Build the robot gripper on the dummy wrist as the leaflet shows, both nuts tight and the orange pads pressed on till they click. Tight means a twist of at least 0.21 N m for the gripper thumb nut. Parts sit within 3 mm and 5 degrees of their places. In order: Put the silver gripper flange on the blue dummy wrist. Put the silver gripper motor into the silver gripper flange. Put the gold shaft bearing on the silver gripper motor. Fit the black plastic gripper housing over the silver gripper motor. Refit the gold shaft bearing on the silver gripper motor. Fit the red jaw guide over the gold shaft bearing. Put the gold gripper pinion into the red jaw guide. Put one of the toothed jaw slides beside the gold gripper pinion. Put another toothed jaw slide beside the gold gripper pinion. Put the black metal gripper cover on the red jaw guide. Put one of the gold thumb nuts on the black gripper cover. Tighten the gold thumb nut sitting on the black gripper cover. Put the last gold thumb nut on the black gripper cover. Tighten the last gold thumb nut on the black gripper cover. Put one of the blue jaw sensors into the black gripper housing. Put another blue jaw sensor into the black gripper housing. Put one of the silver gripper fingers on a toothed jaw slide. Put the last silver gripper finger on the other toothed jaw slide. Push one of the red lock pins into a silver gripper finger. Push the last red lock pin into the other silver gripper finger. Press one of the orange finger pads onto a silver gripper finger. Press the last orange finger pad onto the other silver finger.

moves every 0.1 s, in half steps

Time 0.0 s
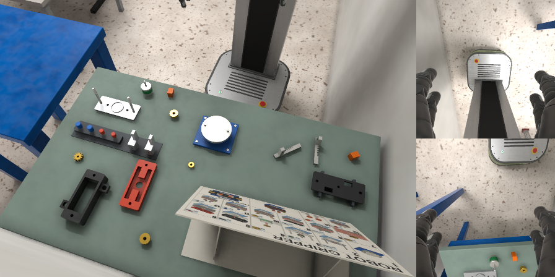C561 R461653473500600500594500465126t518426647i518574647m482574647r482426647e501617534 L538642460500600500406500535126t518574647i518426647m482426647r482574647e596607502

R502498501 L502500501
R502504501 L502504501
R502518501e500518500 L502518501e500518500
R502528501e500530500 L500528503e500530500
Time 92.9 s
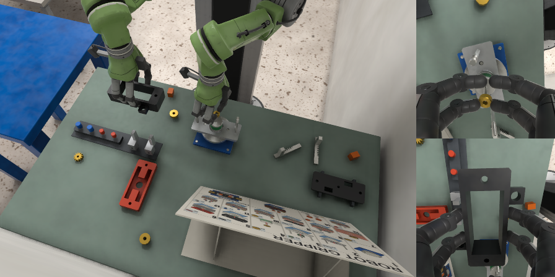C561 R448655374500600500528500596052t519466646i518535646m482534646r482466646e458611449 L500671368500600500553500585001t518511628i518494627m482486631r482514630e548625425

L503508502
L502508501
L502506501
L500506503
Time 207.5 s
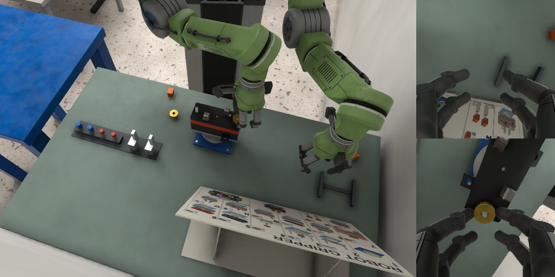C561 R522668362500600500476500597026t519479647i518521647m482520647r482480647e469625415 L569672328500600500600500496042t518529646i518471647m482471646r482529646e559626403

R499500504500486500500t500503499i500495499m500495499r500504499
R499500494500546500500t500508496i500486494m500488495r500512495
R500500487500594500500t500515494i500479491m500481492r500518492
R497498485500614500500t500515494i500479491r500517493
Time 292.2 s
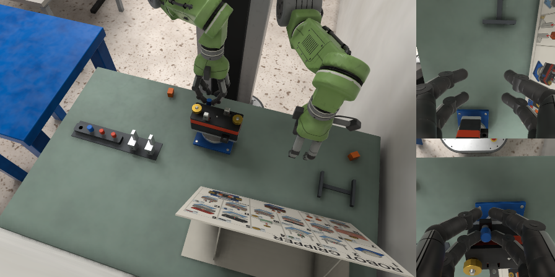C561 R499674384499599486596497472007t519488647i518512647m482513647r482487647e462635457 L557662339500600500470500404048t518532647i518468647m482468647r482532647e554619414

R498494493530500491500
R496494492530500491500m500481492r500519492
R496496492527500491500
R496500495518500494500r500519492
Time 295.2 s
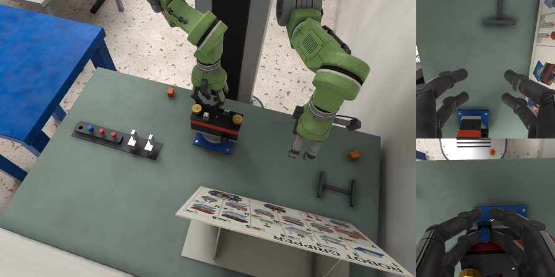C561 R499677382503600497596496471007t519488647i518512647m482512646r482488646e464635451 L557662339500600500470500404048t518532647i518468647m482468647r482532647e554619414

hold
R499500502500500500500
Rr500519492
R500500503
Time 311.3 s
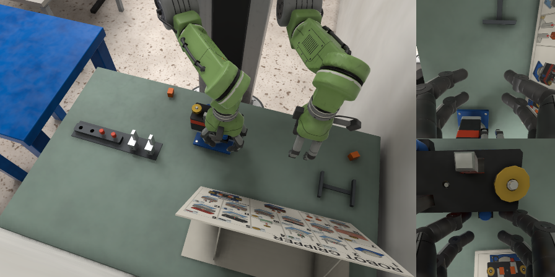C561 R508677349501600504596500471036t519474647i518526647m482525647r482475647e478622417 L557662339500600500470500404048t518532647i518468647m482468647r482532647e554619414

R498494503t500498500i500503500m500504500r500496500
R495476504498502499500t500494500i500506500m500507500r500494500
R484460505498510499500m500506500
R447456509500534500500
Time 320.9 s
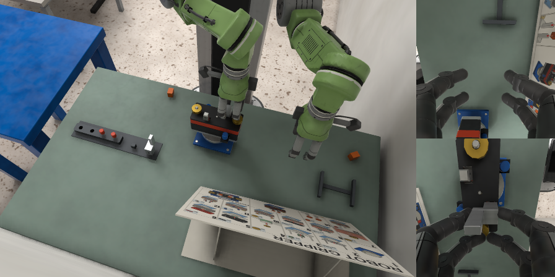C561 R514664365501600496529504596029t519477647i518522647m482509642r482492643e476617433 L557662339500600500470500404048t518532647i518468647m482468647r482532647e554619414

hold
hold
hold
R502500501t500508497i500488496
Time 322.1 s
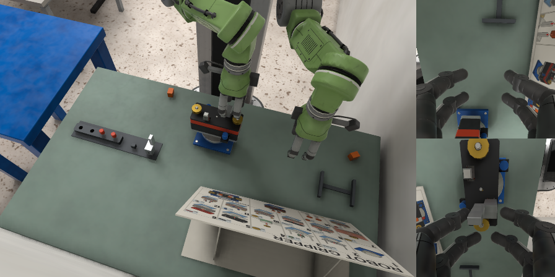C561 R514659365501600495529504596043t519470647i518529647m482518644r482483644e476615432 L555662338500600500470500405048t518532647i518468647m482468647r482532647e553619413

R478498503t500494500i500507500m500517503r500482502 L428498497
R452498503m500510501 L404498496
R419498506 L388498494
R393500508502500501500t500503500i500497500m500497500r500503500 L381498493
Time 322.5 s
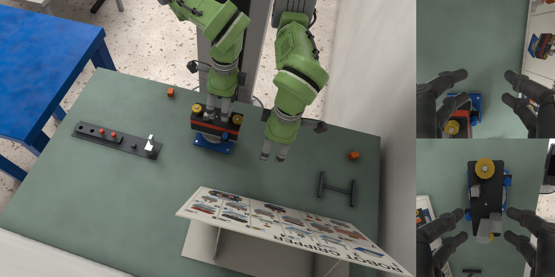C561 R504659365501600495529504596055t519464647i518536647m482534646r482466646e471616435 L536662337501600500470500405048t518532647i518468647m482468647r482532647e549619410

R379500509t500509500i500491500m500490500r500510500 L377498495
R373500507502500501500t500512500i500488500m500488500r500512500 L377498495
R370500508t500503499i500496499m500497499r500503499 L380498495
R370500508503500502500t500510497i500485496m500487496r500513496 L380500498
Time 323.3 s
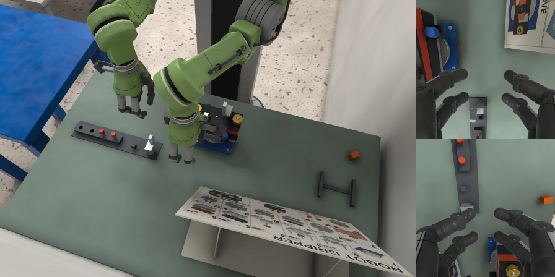C561 R448661367501600497529502596023t519480646i518519645m482518645r482481645e456616443 L482666338501600500470500404048t518532647i518468647m482468647r482532647e527617398

R375530507t500498501i500503501m500504501r500497501 L395532550
R377536505i500503501 L400536554
R384534506500500503500 L408536553
R397530506i500502501r500498501 L420530547
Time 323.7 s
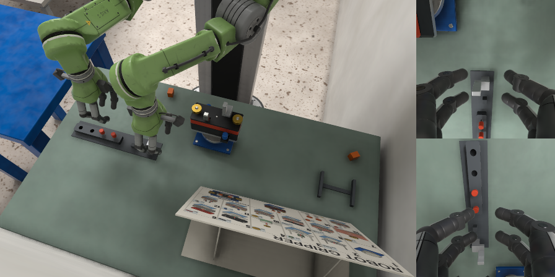C561 R421669368501600499529500596027t519478646i518521646m482522646r482479646e449617439 L460673348501600500470500405048t518532647i518468647m482468647r482532647e516617400

R422522505500500503500 L443522534
R451514505 L464514523
R479506501 L484506511
hold
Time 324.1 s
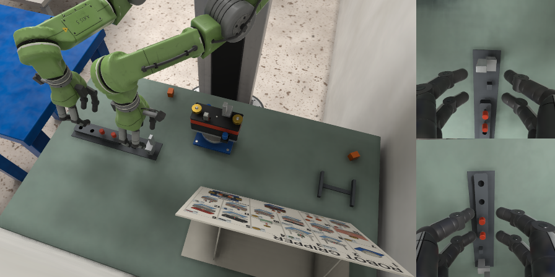C561 R408673368501600500529500596028t519478647i518522647m482522646r482478647e445617436 L450677354501600500470500404048t518532647i518468647m482468647r482532647e511615401

L504498501
R502498501
L502500501
L502514501
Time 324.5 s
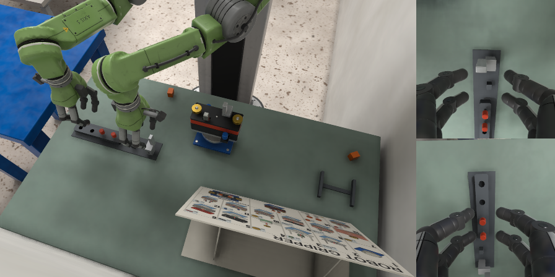C561 R408672368500600500529500596028t519478647i518522647m482522646r482478647e445617436 L450677354500600500470500404048t518532647i518468647m482468647r482532647e511615401

L503530500500498500500
L502542497
L502548497
L504542498
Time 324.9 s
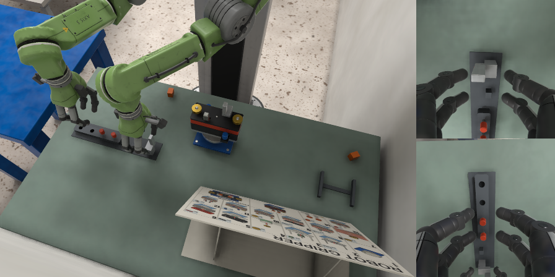C561 R408673368500600500529500596028t519478647i518522647m482522646r482478647e445617436 L450686353501600500471500404048t518532647i518468647m482468647r482532647e511616400

L504530501t500497500i500503500m500503500r500497500
L503514502t500491500i500509500m500509500r500492500
L502504501t500487500i500512500m500512500r500488500
L502500501t500497500i500502500m500502500r500498500
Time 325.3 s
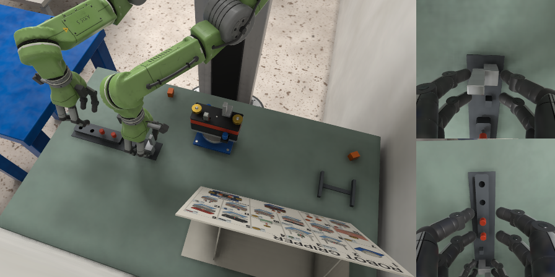C561 R408673368500600500529500596028t519478647i518522647m482522646r482478647e445617436 L450690353501600500471500404033t518524647i518475647m482475647r482526647e510616400

Lt500493497i500511497m500511497r500489497
Lt500485494i500522491m500520492r500480492
Lt500477490i500532485m500531486r500469486
Lt500478491i500532486r500476489
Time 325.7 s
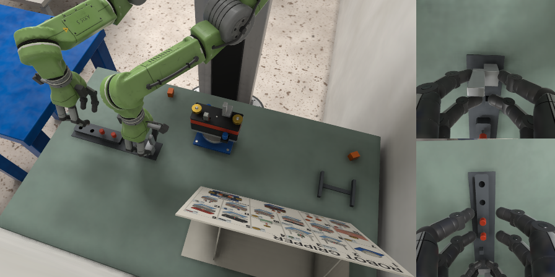C561 R408673368500600500529500596028t519478647i518522647m482522646r482478647e445617436 L450691353500600500471500404028t518522646i518477646m482493640r482507640e510617400

Lt500477491m500514494r500486494
L503494502t500479493i500529489m500510497r500490497
L503480502t500480493i500528490m500509497r500491497
L504462501t500482494i500527490m500508497r500492497
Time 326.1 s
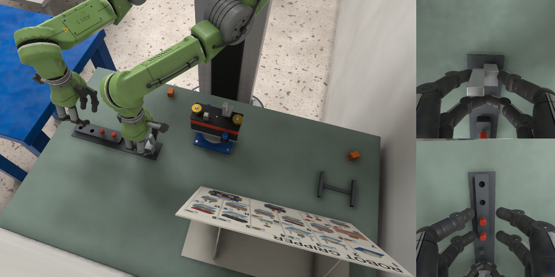C561 R408673368500600500529500596028t519478647i518522647m482522646r482478647e445617436 L450689353500600500471500404028t518521646i518477646m482494641r482506641e511617400

L509444502t500484494i500524491m500505497r500495497
L516430505t500486495i500521493m500503499r500498499
L533412510t500487496i500519494m500501500r500499500
L547396514t500488496i500517494m500499500r500501500
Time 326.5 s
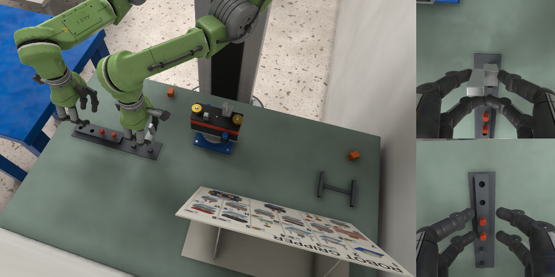C561 R408673368501600500529500596028t519478647i518522647m482522646r482478647e445617436 L454674354500600499471499404028t518522646i518477647m482494642r482507642e515617402

L561392520t500489497i500517495r500501501
L573400524i500516495m500498500r500502500
L592434529t500490497i500515496m500498501r500502501
L608468534
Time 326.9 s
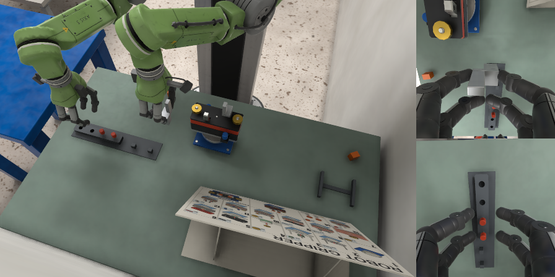C561 R408673368501600500529500596028t519478647i518522647m482522646r482478647e445617436 L469654359499600499471498404029t518522647i518477647m482492642r482508642e525616408

L611496533502502497500
L601512530
L577516525
R502498501 L551514517i500514496
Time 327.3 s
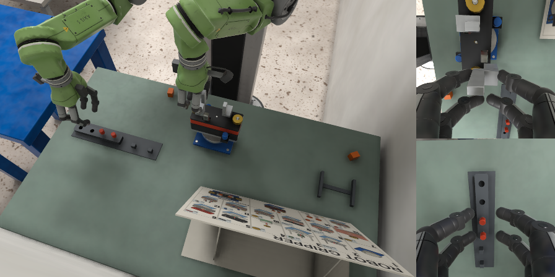C561 R408672368500600500529500596028t519478647i518522647m482522646r482478647e445617436 L490654366499600499471499404029t518522647i518477647m482491643r482509643e540618419

L524510508t500491497m500499501r500501501
L508504503
Li500513496
hold
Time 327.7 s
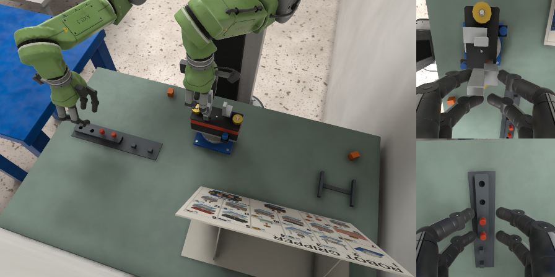C561 R408672368500600500529500596028t519478647i518522647m482522646r482478647e445617436 L493656366500600500471500404029t518522647i518477647m482490644r482510644e542618421

Lm500499500r500501500
Li500512496
L502500501t500492497m500498500r500502500
L500506500499500502500m500499500r500501500
L500510500500498503500t500491497i500514496m500501499r500499499
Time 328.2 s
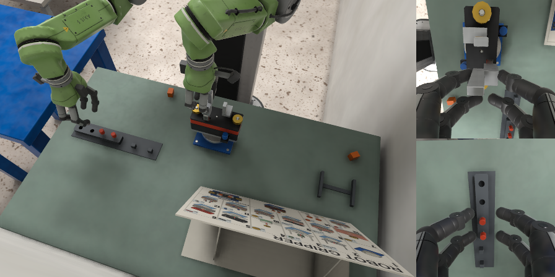C561 R408672368500600500529500596028t519478647i518522647m482522646r482478647e445617436 L493656366500600500470500404029t518522647i518477647m482489644r482512644e542619421

L500510500500498503500t500489496i500516495m500504498r500496498
L499510502t500487496i500518494m500505498r500495498
L500510503499500502500
L502508501
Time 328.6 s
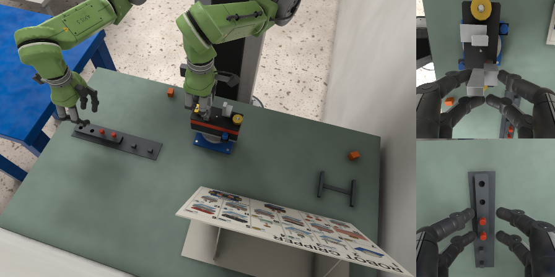C561 R408672368500600500529500596028t519478647i518522647m482522646r482478647e445617436 L493659366498600500471499404029t518522647i518477647m482493642r482508642e543621421

L502508501t500488496
L503510502t500489496i500517494m500499500r500501500
L502510501i500516495
L502510501t500490497i500515495m500498501r500502501
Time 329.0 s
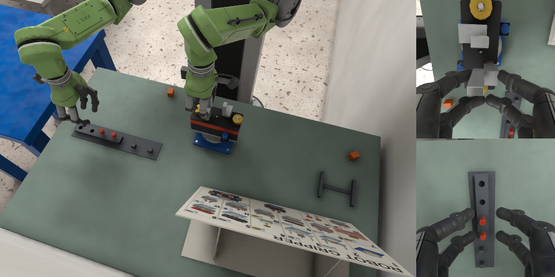C561 R408672368500600500529500596028t519478647i518522647m482522646r482478647e445617436 L493661366498600500471499404029t518522647i518477647m482492642r482508642e543623421

L502510501m500499501r500501501
L502510501t500489496i500516495r500499500
L502510501
L502508501r500500499
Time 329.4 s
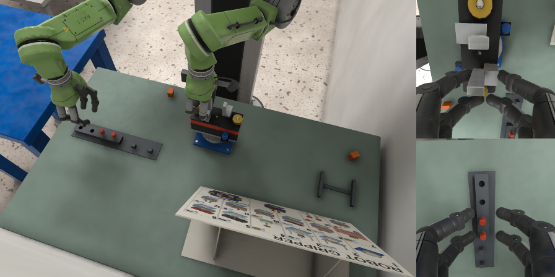C561 R408672368500600500529500596028t519478647i518522647m482522646r482478647e445617436 L493664366498600500471499404029t518522647i518477647m482491643r482508642e543624422

L502506501
L502498501
Lm500501499
L502500501
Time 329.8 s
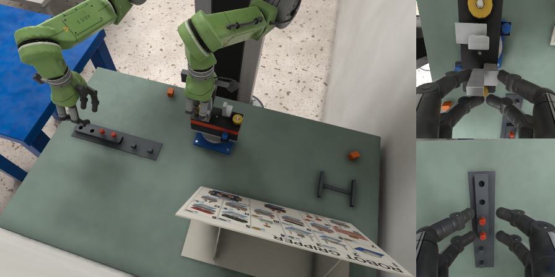C561 R408672368500600500529500596028t519478647i518522647m482522646r482478647e445617436 L493664366498600499471499404029t518522646i518477647m482491643r482509642e543624421

hold
hold
hold
R502498501500500503500 Lt501490497r500499500
R506500499503500510500 Lt500495499i500508498
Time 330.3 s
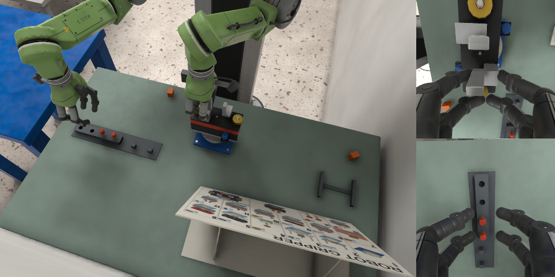C561 R408672368500600500529500596028t519478647i518522647m482522646r482478647e445617436 L493664366498600499471499404029t518522646i518477647m482492642r482509642e543624422

R508502499507500521500 L502498501t499500500i500500501r500501500
R512506497511500534500 Lt500501500i500499500m500499500
R518508494514500547500 L503496502t500502499i500498499m500498500r500503500
R521510493517500554500 L502482501i500498499m500497500r500503500
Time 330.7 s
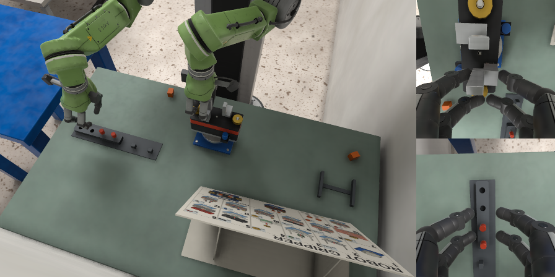C561 R410674367475597507529500596028t519478647i518522647m482522646r482478647e450618436 L493664366498600499471499404033t518524647i518475647m482491642r482509642e543624422

R519512492519500558500 L506466502500502500500t500503500i500497500m500496501r500504501
R519512492517500559500 L531464499500516500500t500508500i500492500m500484503r500515503
R519512492517498559500 L562470492500534500500t500512501i500489500m500478504r500521504
R518510494517498556500 L585482472501550498500t500509500i500492500m500479503r500520503
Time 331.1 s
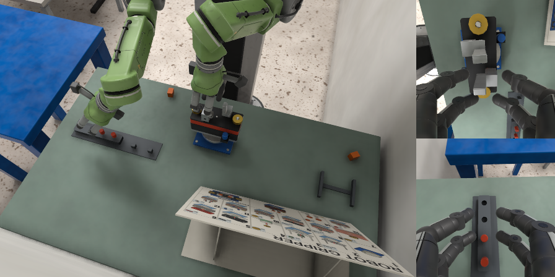C561 R413676365436575519529500596028t519478647i518522647m482522646r482478647e457620430 L500657365498600500459499409047t518531646i518468647m482479645r482522644e546619423

R516510495515500549500 L597494454500562497500m500486502r500513502
R512508497512500537500 L601506445500564497500r500507501
R507504498506498525500 L600518446500562497500t500497500i500503500m500503501r500497501
R503502500503498512500 L596538455498556499500t500495500i500505500
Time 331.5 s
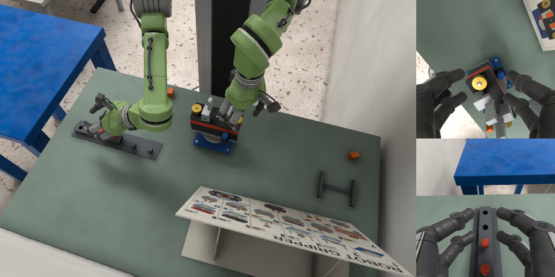C561 R415677364417551524528500596028t519478647i518522647m482522646r482478647e462619422 L522658354499600501422500437055t518535646i518464647m482466647r482534646e549615423

R500500503 L590554463497550498500i500505500m500505500
L570556456497544498500t500495500i500505500m500505500r500496500
L550548445498536499500t500495500i500505500m500503500r500497500
L533534452497526498500t500495499i500507498m500508498r500492498
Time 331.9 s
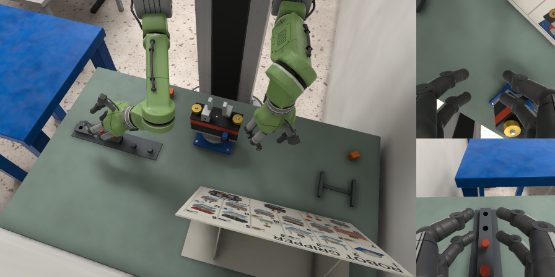C561 R415677365416549524528500596028t519478647i518522647m482522646r482478647e462619422 L537669344499600501406500467042t518529646i518470647m482472647r482528647e551617419

L520522465497516498500t500499500i500502500m500501500r500499500
L509510485t500499500i500501500
L502502497497502500500t500500501
hold
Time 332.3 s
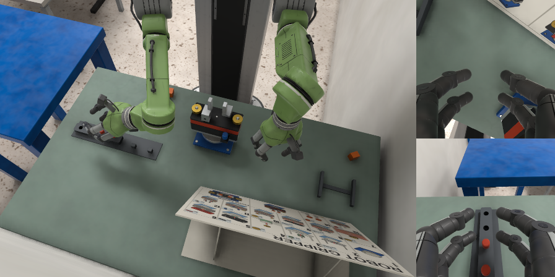C561 R415677364417550524528500596028t519478647i518522647m482522646r482478647e462619422 L540673339500600500403500474038t518527647i518473646m482474647r482527647e551618415

L499498504
R499502502
R499518502
R499532502
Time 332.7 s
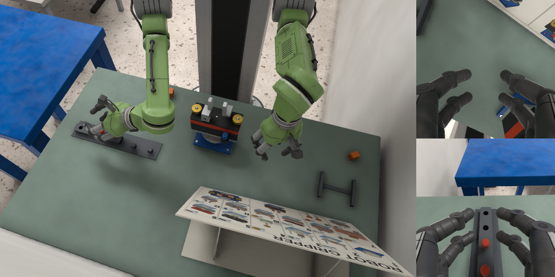C561 R415679365416549524528500596028t519478647i518522647m482522646r482478647e462619421 L540672339500600500403500474037t518527647i518473646m482473647r482527647e551618416

R499536502498502499500
R498532503t500503500i500497500m500498501r500503500
R499520504t500508500i500491500m500493501r500508500
R500508503t500509500i500492500m500492500r500508500
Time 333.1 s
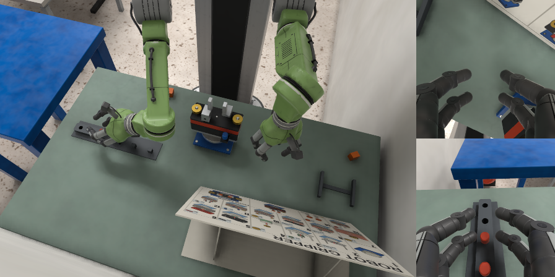C561 R414686365417550525529500596023t519481647i518519647m482521647r482480647e462620418 L540673339500600500403500474037t518527647i518473646m482473647r482527647e551618416

Rt500505499i500493498m500493498r500507498
R500500503t500501500i500498500m500498500r500502500
Rt500501500i500498500m500499500r500501500
Rt500507498i500491497m500491497r500509497
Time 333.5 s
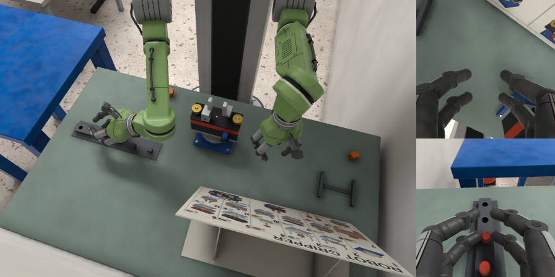C561 R415686365417550525529501596012t519486646i518514646m482515646r482485646e462620418 L540672339500600500403500474037t518527647i518473646m482473647r482527647e551618416

Rt500513495i500482492m500482492r500518492
Rt500515493i500479489m500478489r500522489
Rt500509496i500487493m500480491r500520491
Rt500507497i500490495m500483492r500518492
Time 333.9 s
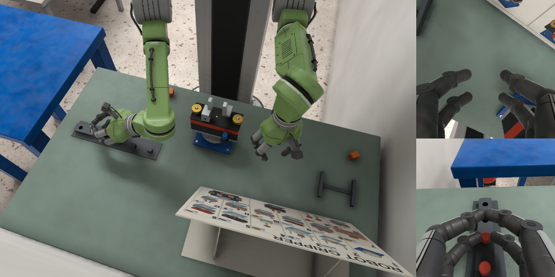C561 R414686365417550525529500596000t519493644i518504643m482512645r482488645e462620418 L540673339500600500403500474037t518527647i518473646m482473647r482527647e551618416

R500492503t500505497i500492496m500484493r500516493
R500476503i500492497m500485494
R506462502500502497500t500505498i500493497m500486494r500515494
R522454507498514493500t500505498m500485494
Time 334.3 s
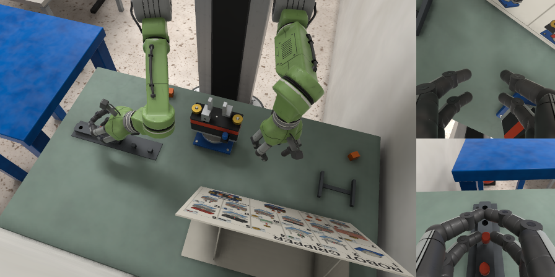C561 R415682365418551525529500596000t519493644i518505643m482512645r482488646e462620420 L540673339500600500403500474037t518527647i518473646m482473647r482527647e551618416

R544454512494528485500i500492496r500516493
R570456517487544475500
R590458522482558468500i500493497m500486495r500515494
R600460522476564466500
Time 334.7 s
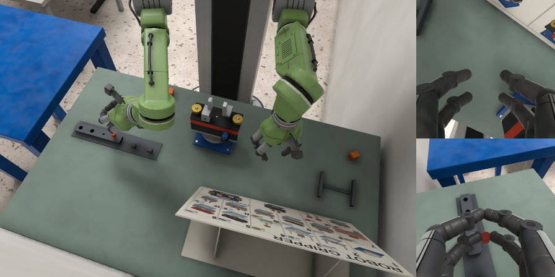C561 R430673368438567541556502583000t519493644i518504643m482512645r482488646e463613418 L540673339500600500403500474037t518527647i518473646m482473647r482527647e551618416

R601460523472566468500t500504498i500494497m500487494r500514494
R600460527469566471500m500487494
R601458530467566474500
R602458532465566480500i500495497m500488495
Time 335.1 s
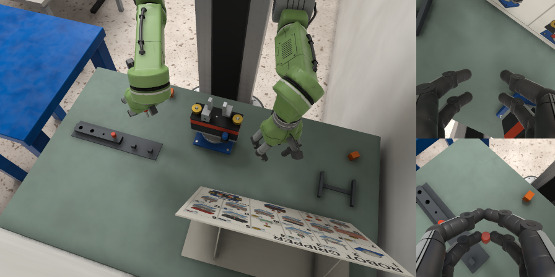C561 R454664374476587542588502547000t519493644i518505643m482512645r482487646e462603424 L540673339500600500403500474037t518527647i518473646m482473647r482527647e551618416

R602460529464566485500i500494497m500487495
R605462528462566490500
R603464530461564495500
R596466529464558497500e505526572 Le500476497
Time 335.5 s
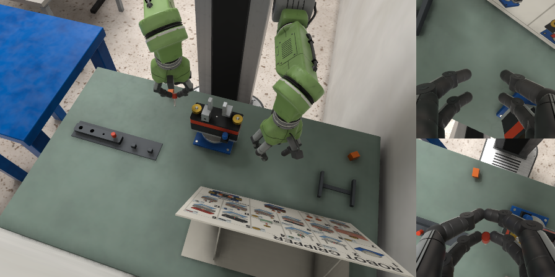C561 R477656379498598519600502500000t519493644i518505643m482512645r482488646e463609442 L540672339500600500403500474037t518527647i518473646m482473647r482527647e551618416

R583470527470552499500e503506558 Le500476497
R562478518477538500500e502506537 Le500486497
R539488512486524502500
R518494506494512501500
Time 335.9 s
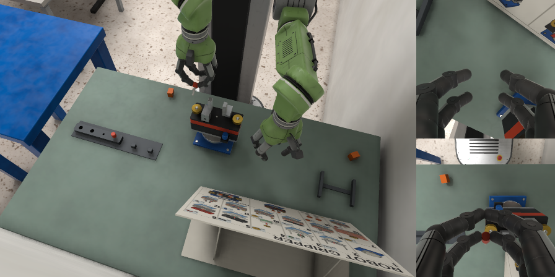C561 R491651383500600501596501471000t519493644i518505643m482512645r482488646e463610451 L540672339500600500403500474037t518527647i518473646m482473647r482527647e551617416

Le500488497
hold
hold
hold
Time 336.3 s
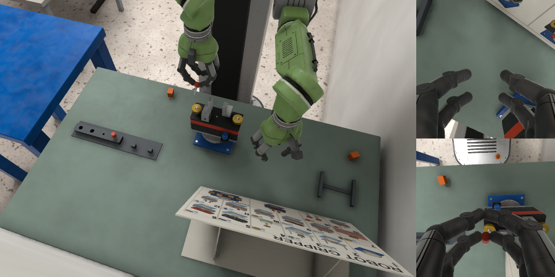C561 R491651383500600501595500469000t519493644i518505643m482512645r482488646e463610451 L540673339500600500403500474037t518527647i518473646m482473647r482527647e551616416

B498502500
B490510500
B478520501
B468529501
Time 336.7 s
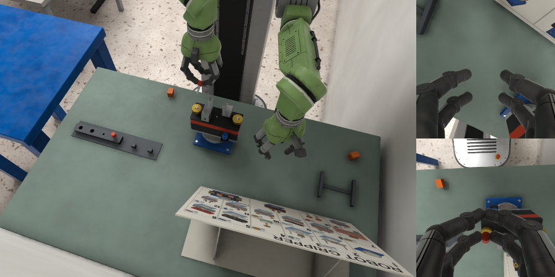C561 R495652385501600501595499469000t519493644i518505643m482512645r482488646e469610455 L544673342501600500403501474037t518527647i518473646m482473647r482527647e556616419

B463534502
B462535502
B465532501
B473524500
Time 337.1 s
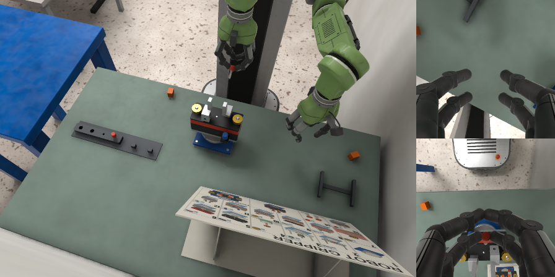C561 R518651398499600500595501470000t519493644i518505643m482512645r482488646e488610465 L567672355499600500404499473037t518527647i518473646m482473647r482527647e575616430

B485514500
hold
hold
hold
